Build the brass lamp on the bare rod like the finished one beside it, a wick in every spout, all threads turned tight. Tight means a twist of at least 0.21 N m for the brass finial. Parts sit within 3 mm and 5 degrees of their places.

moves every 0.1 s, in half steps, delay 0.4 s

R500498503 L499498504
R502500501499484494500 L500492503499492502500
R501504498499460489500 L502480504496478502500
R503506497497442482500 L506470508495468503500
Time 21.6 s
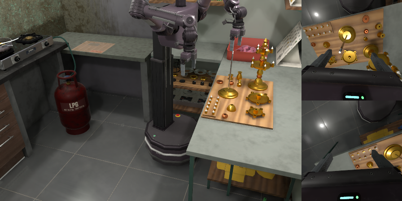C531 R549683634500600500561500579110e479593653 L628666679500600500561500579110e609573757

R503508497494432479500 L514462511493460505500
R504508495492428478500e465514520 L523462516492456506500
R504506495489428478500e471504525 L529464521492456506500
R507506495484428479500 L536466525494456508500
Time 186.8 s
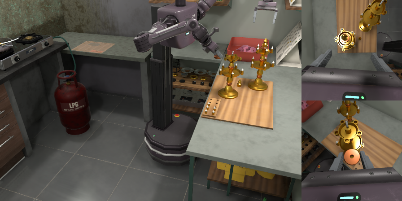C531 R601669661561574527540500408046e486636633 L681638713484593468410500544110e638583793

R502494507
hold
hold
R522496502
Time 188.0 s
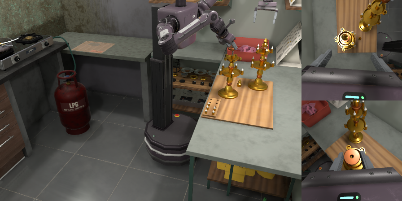C531 R624663672558575533549500413046e519637627 L681638714484593468410500544110e638584793

hold
hold
hold
R497504503
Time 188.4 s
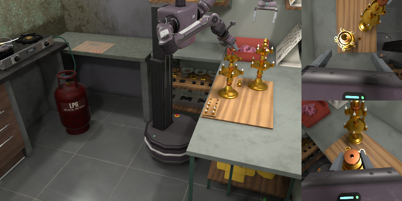C531 R625665673559573533549499413046e518638627 L680638714484593468410500544110e638583793

R497516503
R499520502
R500516500500500500514
R499512502
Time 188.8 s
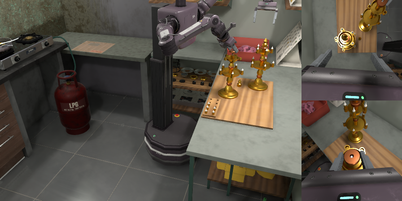C531 R625668673558575533549500413046e518638627 L681638713484593468410500544110e638584793

R499506502
R499504502
hold
hold
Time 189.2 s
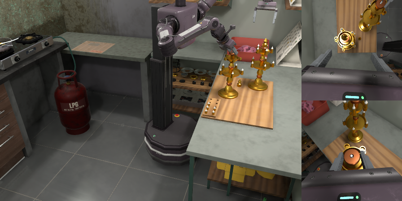C531 R625671673558574533549500413046e517640627 L680638714484593468410500544110e638584793

hold
R497498503
hold
hold
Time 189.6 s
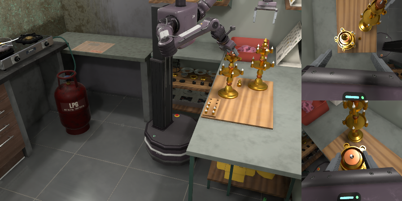C531 R625673673558574533549500413060e517641627 L681638714484593468410500544110e638584793

hold
R488486495
R478474489500500500493
R472474487
R470482486501498496479
R460502480504498493500
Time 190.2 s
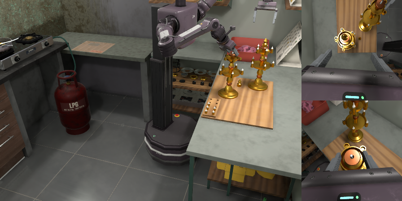C531 R625672673558574533549500413060e517640627 L681638714484593468410500544110e638584793

R448524472506498489485
R445546470507504485500
R444564474508510481500
R450576482508516481500
